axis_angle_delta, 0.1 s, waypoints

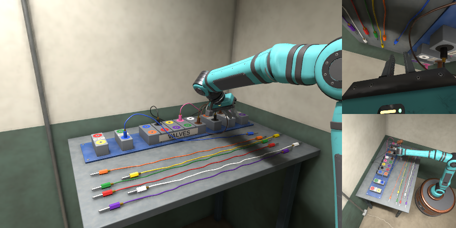R 715 -230 110, -9 -69 -71, 89 26 -37, 24. Base. Camera 11 512 452, 82 -48 -32, -50 -86 0

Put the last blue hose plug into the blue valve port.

position: -2.0 -7.5 -4.0; rotation: -0.17 -0.57 -0.80 32.2
base: 0.0 0.0 0.0
